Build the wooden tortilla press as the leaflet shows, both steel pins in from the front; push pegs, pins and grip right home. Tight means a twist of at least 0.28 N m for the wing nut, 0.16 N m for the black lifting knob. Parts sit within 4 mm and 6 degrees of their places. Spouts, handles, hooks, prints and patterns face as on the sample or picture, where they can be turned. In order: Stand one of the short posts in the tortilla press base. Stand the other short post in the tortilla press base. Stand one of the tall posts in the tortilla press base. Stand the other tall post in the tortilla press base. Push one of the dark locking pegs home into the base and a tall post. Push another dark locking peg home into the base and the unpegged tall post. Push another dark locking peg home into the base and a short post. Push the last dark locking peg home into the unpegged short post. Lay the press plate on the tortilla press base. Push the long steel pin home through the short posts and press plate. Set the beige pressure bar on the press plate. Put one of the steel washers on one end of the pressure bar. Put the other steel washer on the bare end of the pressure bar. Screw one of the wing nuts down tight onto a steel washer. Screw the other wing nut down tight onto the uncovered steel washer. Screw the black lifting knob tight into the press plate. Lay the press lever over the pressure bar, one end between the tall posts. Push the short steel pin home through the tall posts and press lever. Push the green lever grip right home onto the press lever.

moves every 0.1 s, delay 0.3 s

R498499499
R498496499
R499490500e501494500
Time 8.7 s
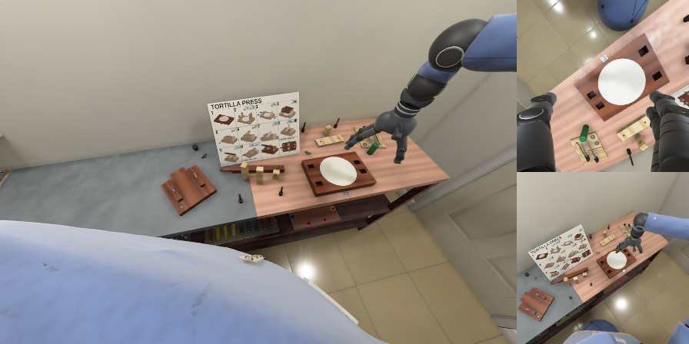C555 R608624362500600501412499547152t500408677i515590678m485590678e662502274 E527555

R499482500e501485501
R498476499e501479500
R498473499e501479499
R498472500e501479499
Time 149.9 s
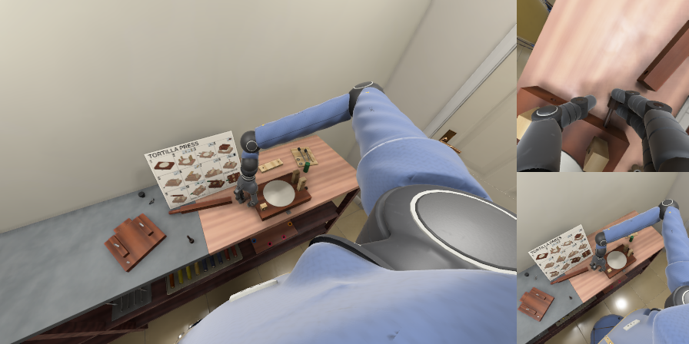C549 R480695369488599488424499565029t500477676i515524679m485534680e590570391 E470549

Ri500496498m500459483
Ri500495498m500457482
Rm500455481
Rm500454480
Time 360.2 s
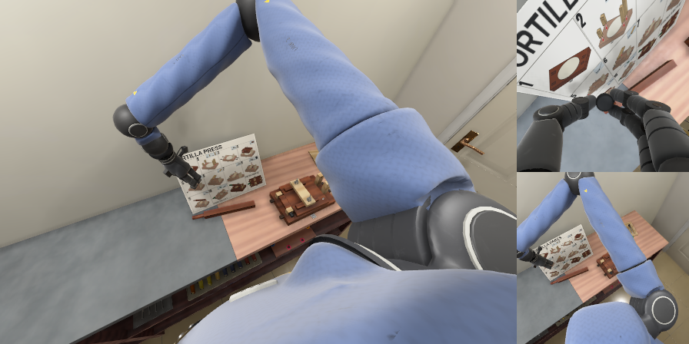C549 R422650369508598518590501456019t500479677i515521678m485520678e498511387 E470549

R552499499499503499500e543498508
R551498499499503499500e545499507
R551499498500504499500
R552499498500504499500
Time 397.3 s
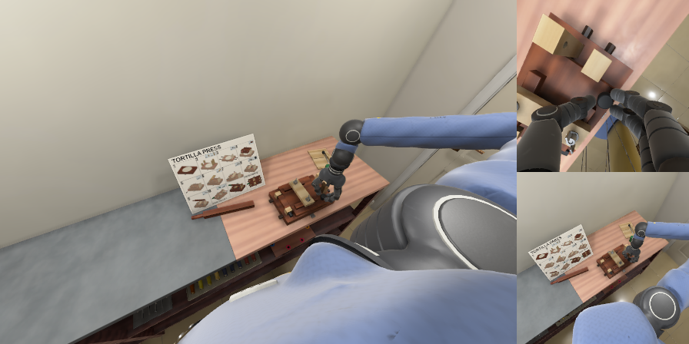C549 R577678369500600500586500449023t500477676i515522678m485523678e667554324 E470549

R500498498500465501500t500504500i500495500m500495500
R500499497500478500500m500500501
R499499498500502500500t500504500i500495500m500502500
R499498500500528500500t500501499i500499499m500498499
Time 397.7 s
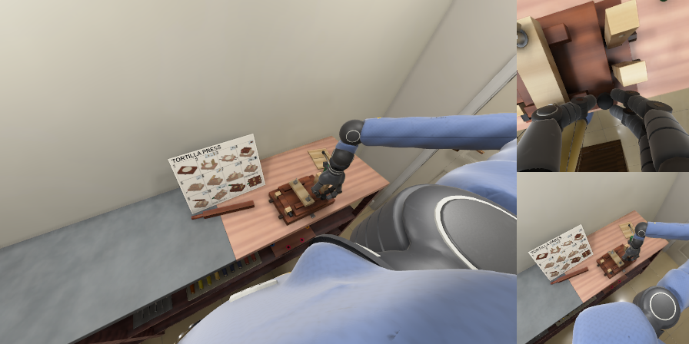C549 R577678368500600500599500515021t500478676i515521678m485522678e667554324 E470549

R500499500500541499500t500504498i500497498m500495498
R500499499500545499500t500507497i500495498m500492498e502502497
R499498499501545500500t500508497i500494498
R500498499501547500500
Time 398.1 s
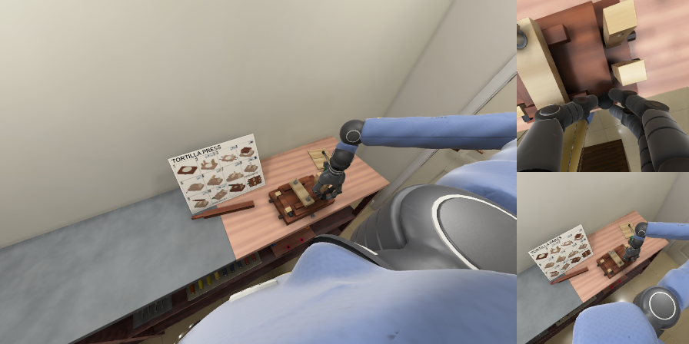C549 R577678368500600500600500499018t500480676i515519678m485522678e667554324 E470549

R500498499500547500500
R499498499500547500500
R499498499500542500500t500504499i500496499m500496499e500502497
R499498498500530500500t500501500i500499500m500499500
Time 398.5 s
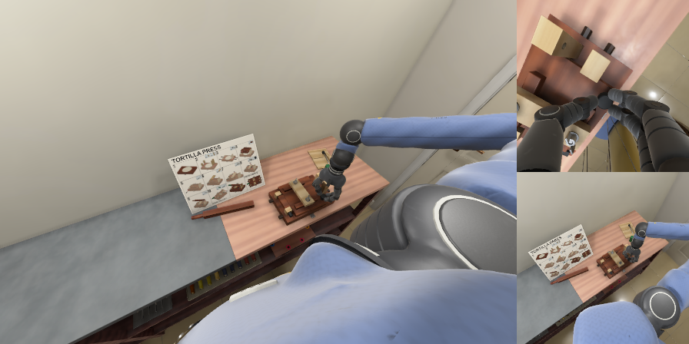C549 R578678369500600500575500434015t500481676i515518678m485520678e667554323 E470549

R498498498500512500500t500499500i500501500m500501500
R498498498500486500500t500498500i500502500m500502500
R498498498500465500500t500497500i500503500m500503500
R498499498500455500500
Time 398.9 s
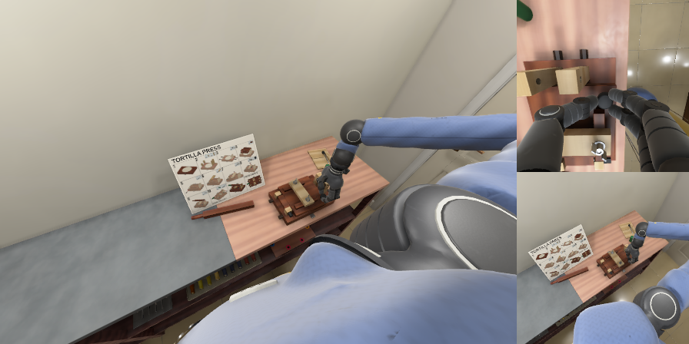C549 R578678369500600500530500405017t500481676i515519678m485521678e667554323 E470549

R498499498500453500500m500501500e501501498
R499499498500453500500i500500499
R499498498500454500500
R499498497500454500500
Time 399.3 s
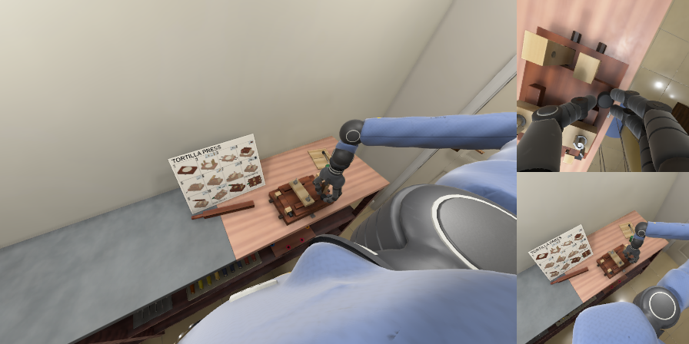C549 R577678369500600500574500433023t500478676i515522678m485524678e667554324 E470549

R499498497500454501500t500501501i500500501m500498500e502502494
R500499497500463501500t500504500i500492501m500494500
R500499498500476500500t500504501i500496501
R500499499500500500500t500505500i500499500m500499500
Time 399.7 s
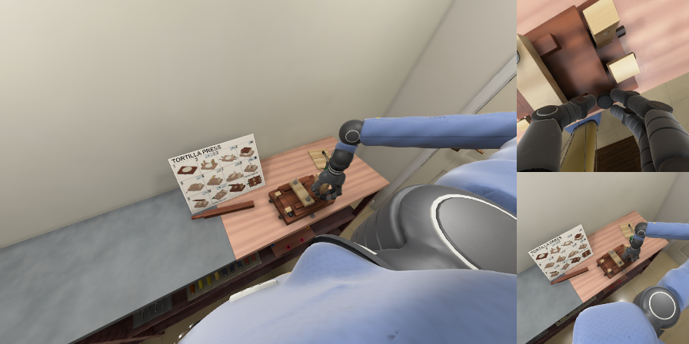C549 R577678368500600500600500499023t500478676i515522677m485524678e667554324 E470549

R499499500500526500500t500502499i500497499m500498499
R499499500500540500500t500505497i500494498m500495498
R499499500500545499500t500508496i500492497m500492497
R499498500500546499500e501504497
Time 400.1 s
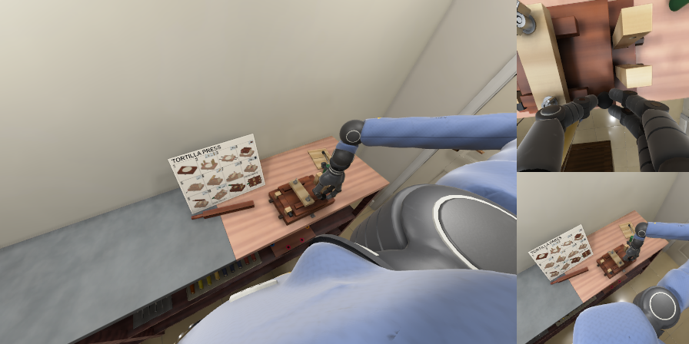C549 R577678368500600500599500517017t500480677i515520679m485521679e667554324 E470549

R499498500501547500500t500508497
R500498500501550500500
R500498499500548500500i500492497
R500498499500543500500t500506498i500495498m500495498
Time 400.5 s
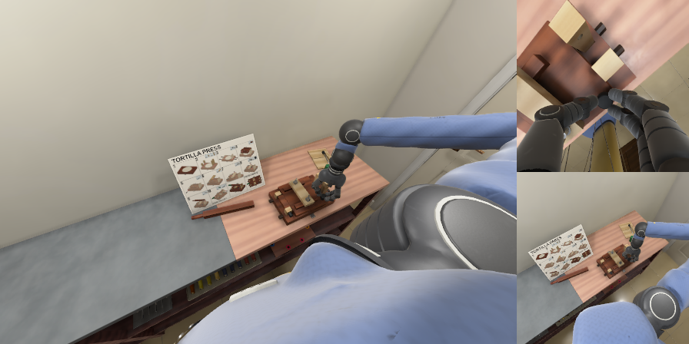C549 R577678368500600500592500460016t500481676i515519678m485520678e667554324 E470549

R499498499500531500500t500502500i500498500m500499500
R499498499500519500500t500499500i500501500m500501500
R499498499500508500500t500498500i500502500m500503500
Rt500496500i500503500m500503500
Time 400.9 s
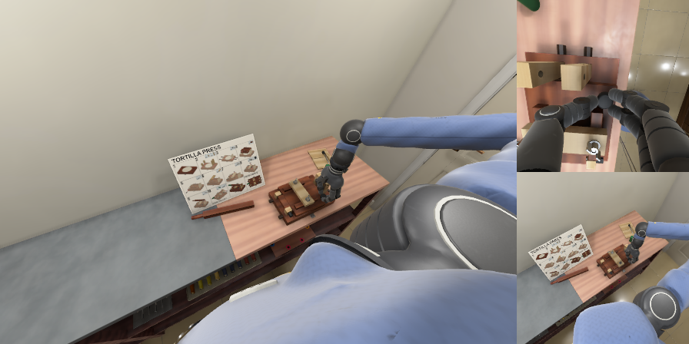C549 R578678369500600500537500407016t500481676i515519678m485520678e667554323 E470549

Ri500503500m500503500
Rm500501500
R499498498500496500500i500502500
R499499498500481499500
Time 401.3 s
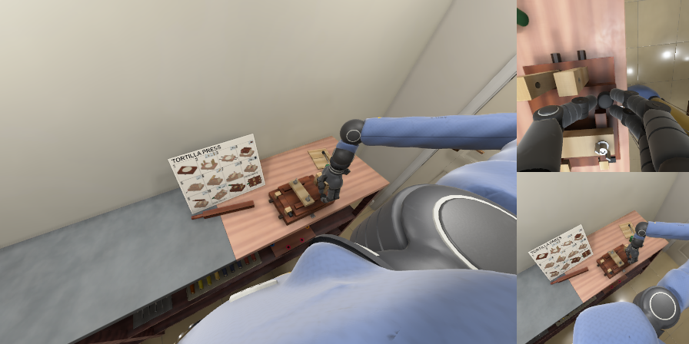C549 R578678369500600500526500403022t500478677i515522678m485523678e667554324 E470549

R499499498501466499500
R499499497500458500500t500499500e502503495
R499499497500455500500
R498498498500455500500t500499500
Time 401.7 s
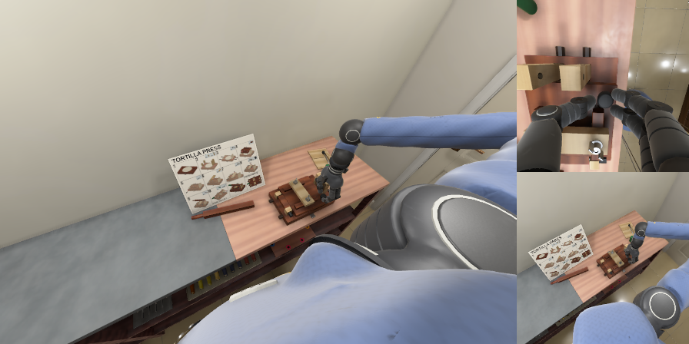C549 R578678369500600500545500411025t500477677i515524679m485524678e667554324 E470549

R499499497500455500500t500504500i500495500m500496500
R499498498500465500500t500505500i500494500m500495500
R500498498500481500500t500505500i500494500m500495500
R499498499500506500500t500505500i500499499m500495500
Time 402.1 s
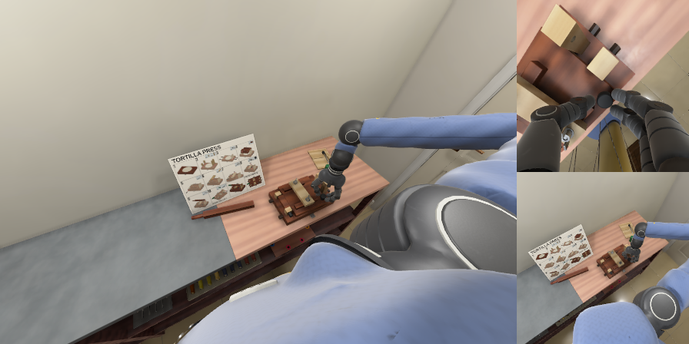C549 R577678368501600500592500460025t500476677i515524679m485523678e667554325 E470549

R499499499500530500500t500502499i500496498m500498499
R500499500500542500500t500507497i500493497m500494497
R500499500500545500500t500511495i500488496m500490496e502503495
R500498499501545500500t500513494i500488496m500489496
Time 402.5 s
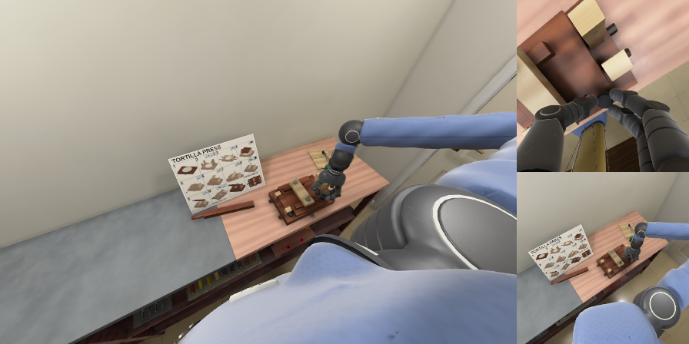C549 R577678368501600500596499470017t500481677i515521679m485520679e667554325 E470549

R500498499501546500500t500511496i500490497m500491497
R500498499500537500500t500505499i500496499m500496499
R500498499500524500500t500499500i500501500m500501500
R499498498500500500500t500498500i500503500m500503500
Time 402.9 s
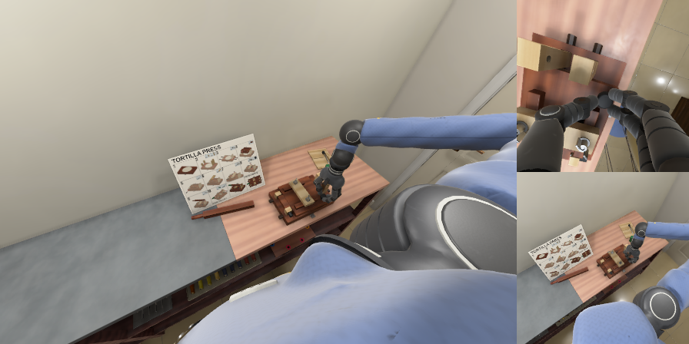C549 R578678369500600500562500421015t500481676i515519678m485519678e667554324 E470549

R498498498500475500500t500497500i500504500m500503500
R498498498500460500500t500497500i500504500m500504500e500502498
R498499498500455500500m500502500
R499499498500454500500t500498500
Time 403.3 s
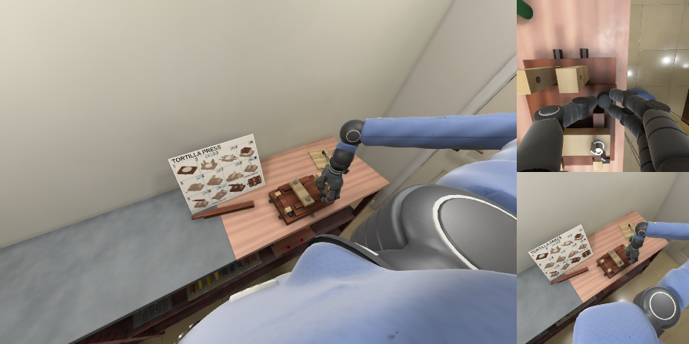C549 R578678369500600500539500408019t500479677i515521678m485521678e667554324 E470549

R500499497500454500500
R499498498500461500500t500505500i500495500m500492500
R499498498500473500500m500490500
R499498498500495500500t500505500i500495500m500495500
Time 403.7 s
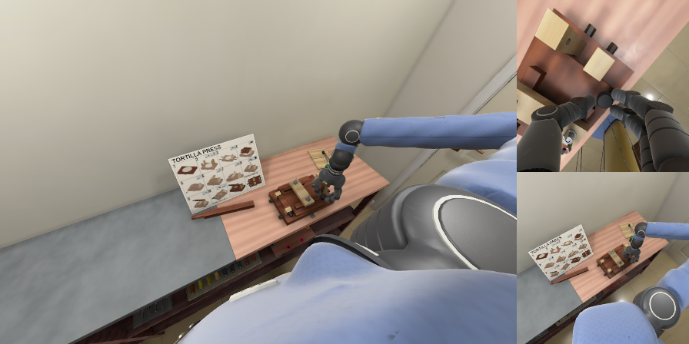C549 R577678368500600500589500453025t500476677i515524678m485523678e667554324 E470549

R499498499501522500500t500501500i500499500m500499500e503503494
R499499500501538500500t500506498i500496499m500495498
R500499500500544500500t500510496i500493497m500491496
R500499499500546500500t500513494i500490496m500486494
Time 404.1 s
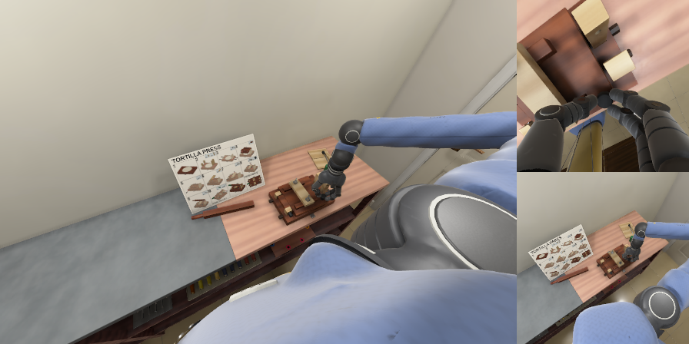C549 R577678368501600500597499476017t500480677i515520679m485519679e667553325 E470549

R500499499500547500500t500511495i500493497m500488495
R500498498500542500500t500506498i500497499m500492498e502502495
R498498497500529500500t500500501i500501501m500497500
R497498498500511500500t500498501i500504501m500499500
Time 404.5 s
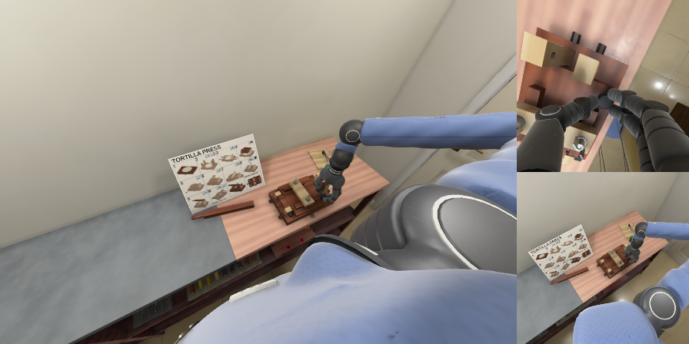C549 R578678369500600500561500420014t500482676i515517677m485521679e667554324 E470549

R497499497500485500500t500496500i500506501m500500499
R496499497500465500500t500495500i500507501m500501499
R497499497500456500500t500496500i500506500m500502499
R498499498500454500500i500504500
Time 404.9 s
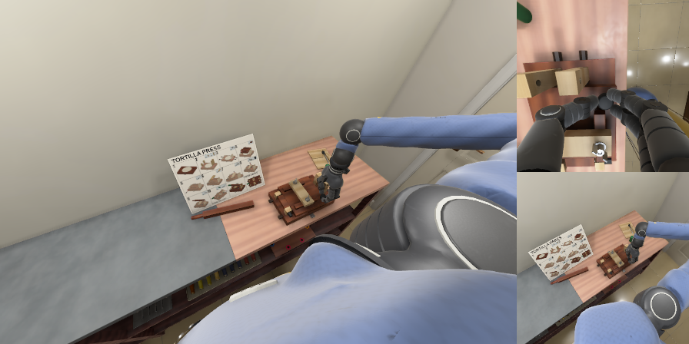C549 R578678369500600500534500406016t500481677i515516677m485523680e667554324 E470549

R500499497500454500500i500502500e501503495
R500498498500457501500t500505500i500496501m500494500
R499498498500468501500t500505500i500490500m500489500
R500499498500485500500t500505500i500495500m500494500
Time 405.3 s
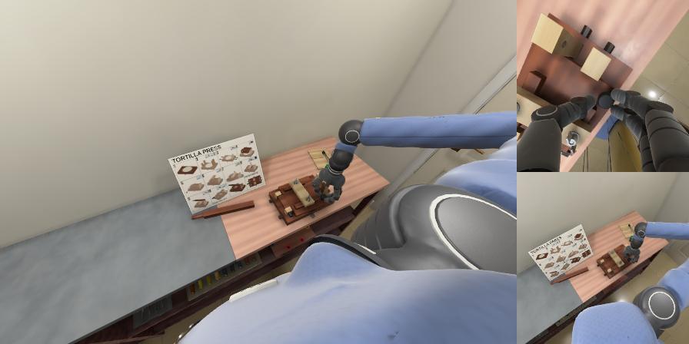C549 R577678368501600500585499447025t500476677i515523678m485524678e667553325 E470549

R499499499500511500500t500501500m500501499
R499499500500533500500t500506498i500497499m500496498
R500499500500542500500t500510496i500493497m500490496
R500499499500546499500t500513494i500491496m500486495
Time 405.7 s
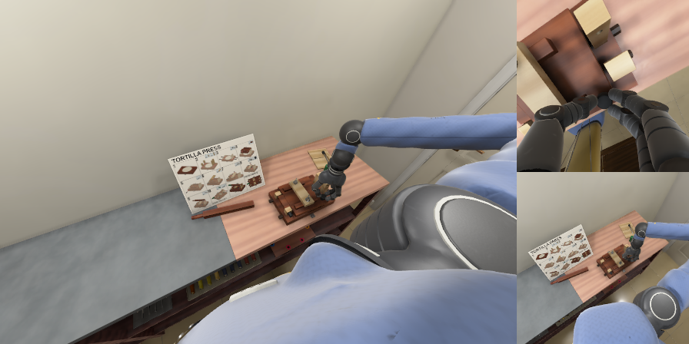C549 R577678368500600500598500480017t500480677i515519679m485520679e667554324 E470549

R500499498500546499500t500512495i500492497m500485495e501503497
R499498498501544500500i500495498m500484495
R498498498501530500500i500497499m500482494
R497498497500511500500
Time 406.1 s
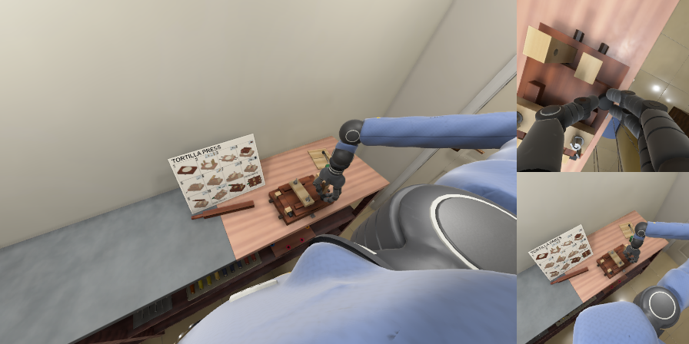C549 R578678369501600500566499425013t500483675i515515677m485522679e667554324 E470549

Ri500501500m500480493
hold
Rt500508497i500501500m500484495
R496498496t500503499i500500499m500494498
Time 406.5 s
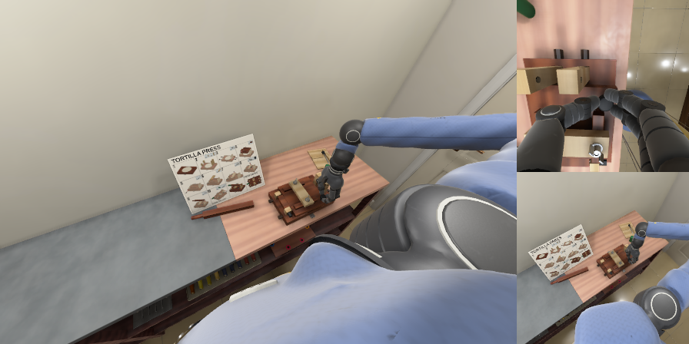C549 R578678369501600500537500407011t500484675i515511676m485523679e667554324 E470549

R496498494500498501500t500499500i500501500m500501500
R496498494500488501500t500498500i500502500m500502500
R495498494500476500500t500497500i500504500m500503500
R495498495500470500500t500496500i500505500m500504500
R496499496499469501500t500493501i500511501
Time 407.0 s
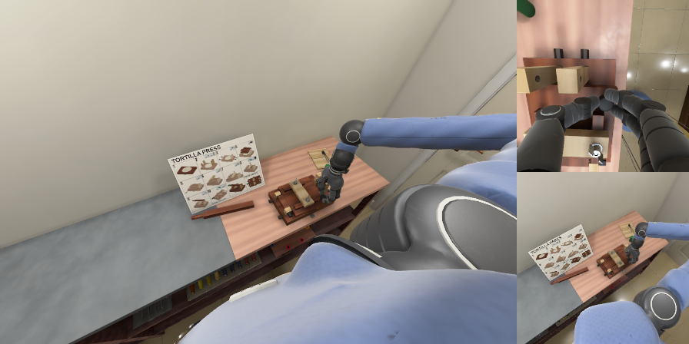C549 R578678368501600500538500408013t500483675i515512676m485524679e667554323 E470549

R497500496499473501500i500512501m500499499
R498501496500479500500i500512502
R500501498500488500500
R500500499t500499500i500500501
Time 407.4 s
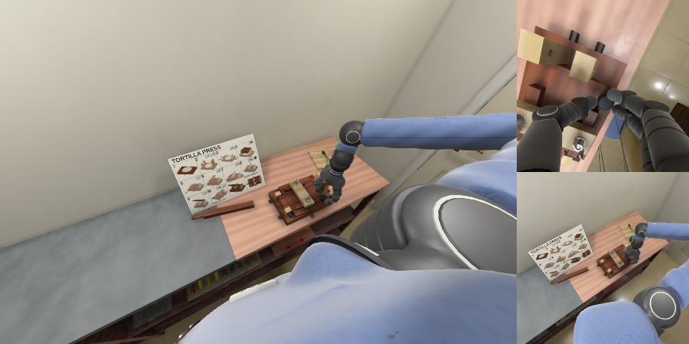C549 R577678367501600500572500431023t500478676i515518676m485528679e667554324 E470549

R500499499500499500500i500497500m500499500
Rt500503500m500496500
Rt500505500i500494500m500495500
Rm500495500
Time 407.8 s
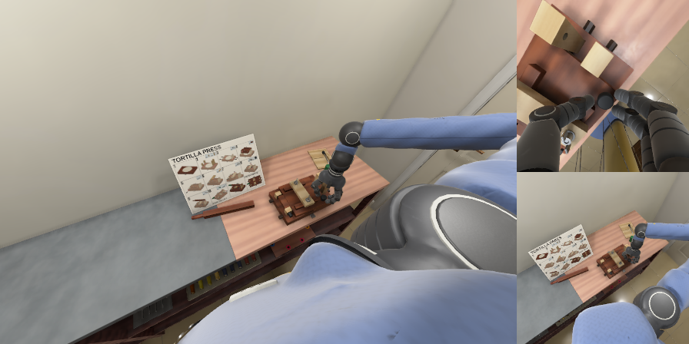C549 R577679367500600500584500446031t500474676i515529678m485526678e667554324 E470549

Rt500505500i500495500m500495500
Rt500505500i500494500m500495500
Rt500505500i500494500m500500499
Rt500505498i500495498m500495498
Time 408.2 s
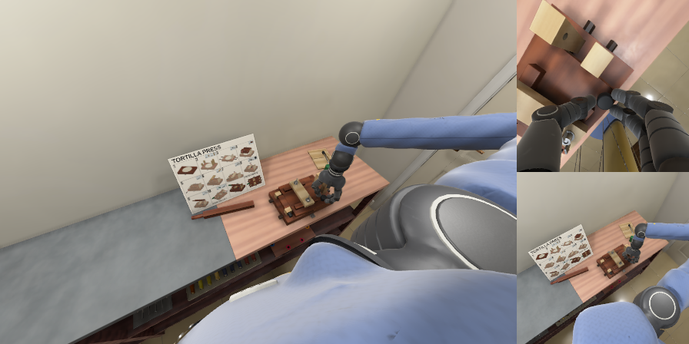C549 R577679367501600500585499447022t500478676i515523678m485522678e667554324 E470549

Rt500512495i500491496m500489496
R499499499500501500500t500513494i500490495m500488496
R499499499500505500500t500513494i500489496m500488496
R499498499501510500500t500513495
R500498499501512500500t500513495i500488496m500487496
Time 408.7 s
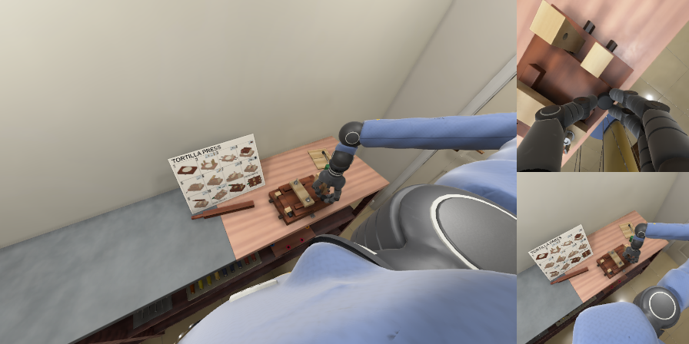C549 R577679367501600500585499447017t500481677i515520678m485520678e667554325 E470549

R500498499500513500500t500515494i500487496m500486496e502503495
R500498499500513500500t500517493i500486495m500485495
R499498499500514500500t500518492i500486495m500484494
R499498498500514500500m500483494
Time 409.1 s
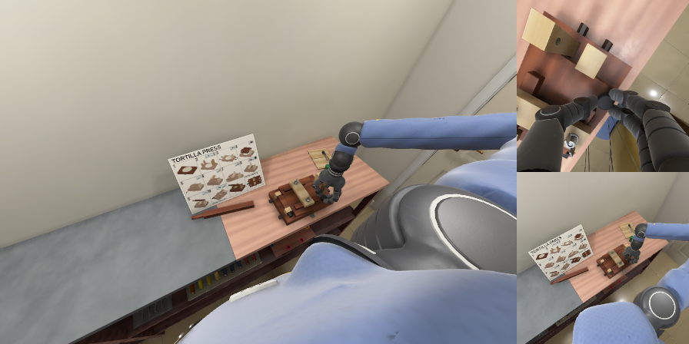C549 R577679367501600500577500437015t500482676i515519678m485520678e667554324 E470549

R499498498500513500500
R499498498501513500500
R498499498501514500500
R498499497500511500500i500490496m500481493
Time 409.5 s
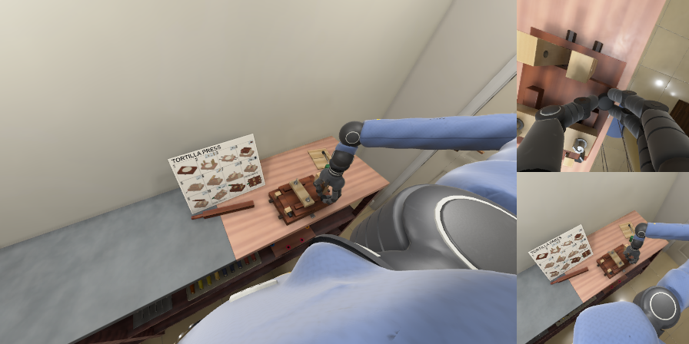C549 R578679367500600500563500423014t500482676i515517678m485520678e667554324 E470549

R497498497500507500500
R497498497500506500500
R497498498500506500500
R497498498500506500500
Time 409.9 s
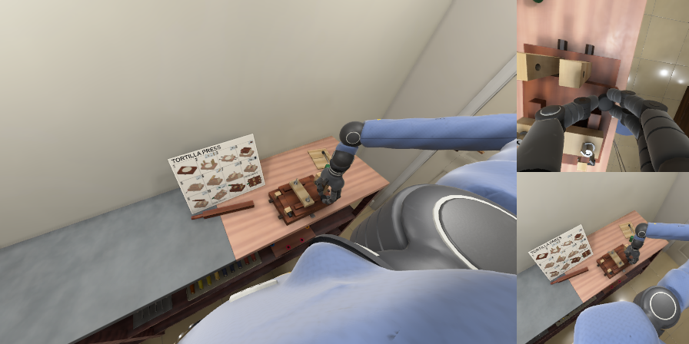C549 R578679368500600500549500413014t500482676i515516677m485521678e667554324 E470549

R497498497500505500500
hold
hold
R497498499500500500500
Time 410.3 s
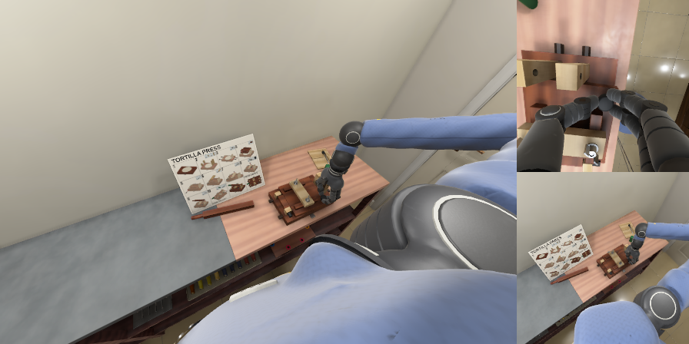C549 R578679368501600500543500410014t500483676i515515677m485522679e667554324 E470549

R498498500500497500500
R499498501500495500500
R500498502500494500500m500479492
R500498502501495500500
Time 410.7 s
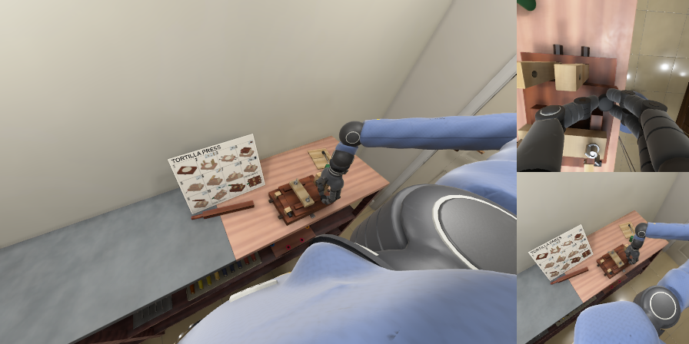C549 R578679368501600500542500409013t500483676i515515677m485522679e667554324 E470549

R500498501501496499500
hold
R500498499500499500500t500515494i500493497m500481493
Rt500512495i500495497m500483494
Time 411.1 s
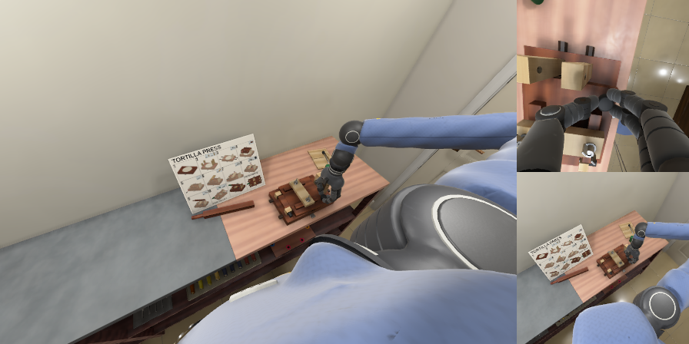C549 R579679369501600500550500414013t500483676i515516677m485522678e667554324 E470549

Rt500514494i500493497m500482493
R500498499t500517493i500491496m500479492
R500498501
R500498503
